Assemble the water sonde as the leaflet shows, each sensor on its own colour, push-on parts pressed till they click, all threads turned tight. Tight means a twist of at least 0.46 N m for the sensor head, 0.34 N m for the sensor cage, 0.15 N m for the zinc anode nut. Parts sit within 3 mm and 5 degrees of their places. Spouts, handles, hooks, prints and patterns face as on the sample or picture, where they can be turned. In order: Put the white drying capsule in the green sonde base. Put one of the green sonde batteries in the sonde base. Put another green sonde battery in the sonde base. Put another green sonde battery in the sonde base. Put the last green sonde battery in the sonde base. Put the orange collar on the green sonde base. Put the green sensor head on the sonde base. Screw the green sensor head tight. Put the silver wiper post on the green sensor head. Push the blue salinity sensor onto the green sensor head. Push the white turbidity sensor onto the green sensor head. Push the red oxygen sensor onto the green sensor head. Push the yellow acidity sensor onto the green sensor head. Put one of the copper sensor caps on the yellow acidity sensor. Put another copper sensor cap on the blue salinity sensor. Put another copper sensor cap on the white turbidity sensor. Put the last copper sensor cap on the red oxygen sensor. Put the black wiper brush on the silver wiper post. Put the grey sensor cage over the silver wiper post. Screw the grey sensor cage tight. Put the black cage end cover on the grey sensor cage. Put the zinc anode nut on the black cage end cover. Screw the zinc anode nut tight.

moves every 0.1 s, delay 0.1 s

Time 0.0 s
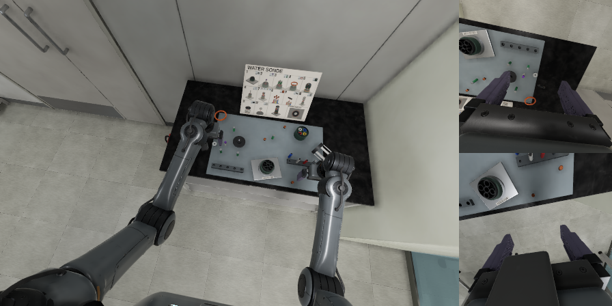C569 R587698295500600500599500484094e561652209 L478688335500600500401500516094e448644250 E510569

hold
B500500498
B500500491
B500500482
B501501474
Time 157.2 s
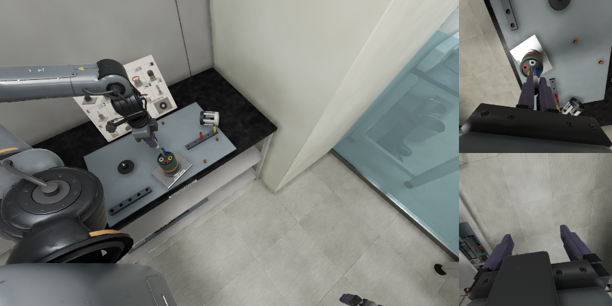C559 R605702214500600500559500419094e525655171 L424658347500600500481500598012e370556310 E555559

L500531500
L500522501
L500511500
L500503500
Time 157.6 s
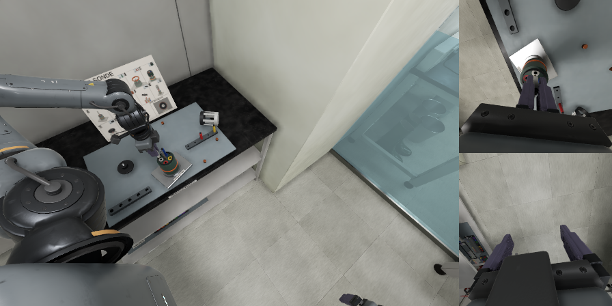C559 R605702214500600500559500419094e525655171 L423669347500600500481500598012e373558314 E555559

hold
hold
L501504500
L501509500
L501509500
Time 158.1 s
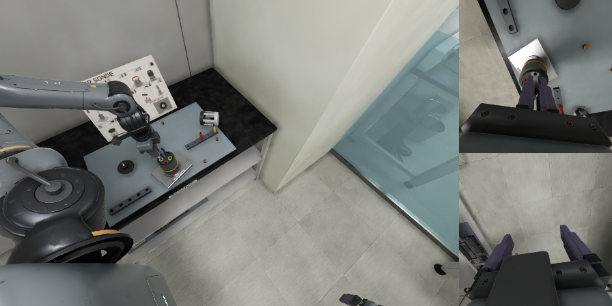C559 R605702214500600500559500419094e525655171 L424671346500600500481500598012e373558315 E555559

L500506500
L500505500
L500505500
hold
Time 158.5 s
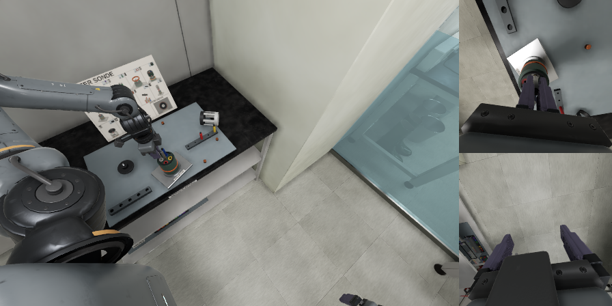C559 R605702214500600500559500419094e525655171 L424674347500600500481500598012e374559316 E555559

L500501500
hold
hold
L500504500
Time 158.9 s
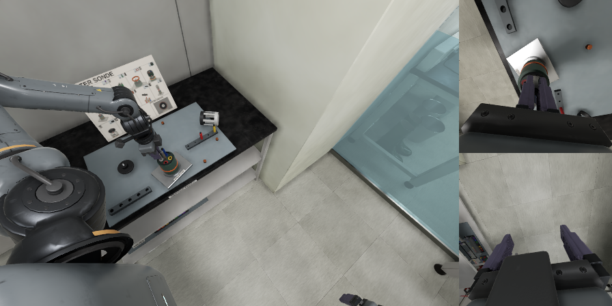C559 R605702214500600500559500419094e525655171 L424675347500600500481500598012e374559316 E555559

L500508500
L500510500
L501514500
L501515500
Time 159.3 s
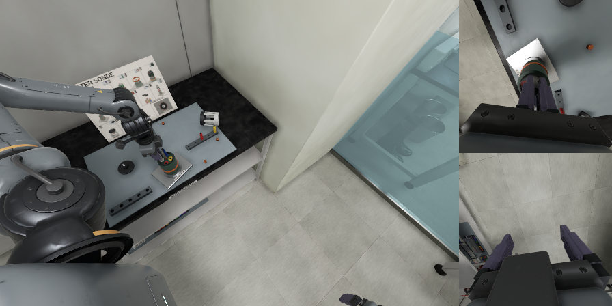C559 R604702215500600500559500419094e525655171 L424676346501600500481500598012e375559317 E555559

hold
hold
hold
L501508500500500500500
L501501500500500500515e499503499
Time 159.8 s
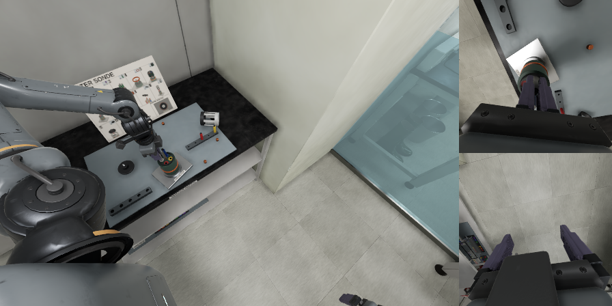C559 R604702215500600500559500419094e525655171 L424676346501600500482500598012e375559317 E555559

L501500500
hold
hold
L500497500
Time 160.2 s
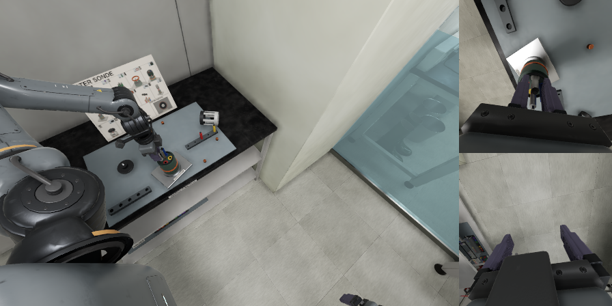C559 R605701214500600500559500419094e525655171 L424675347501600500482500598027e374560316 E555559

L499487500
L500475501500501500500
L503467503500504500500
L506465507500508500503
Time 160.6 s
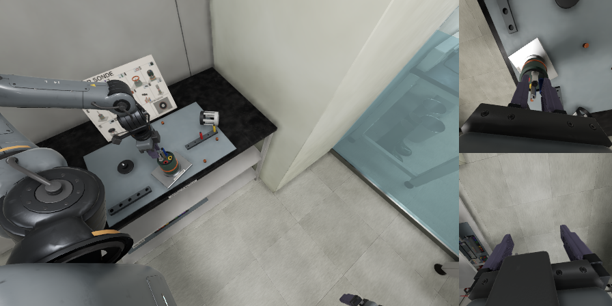C559 R605701214500600500559500419094e525655171 L424668347501600500483500599027e373558314 E555559

L513476514500512500500
L519490522500516500500
L522499525500518500500e517514524
L522503525500518500500e518516524
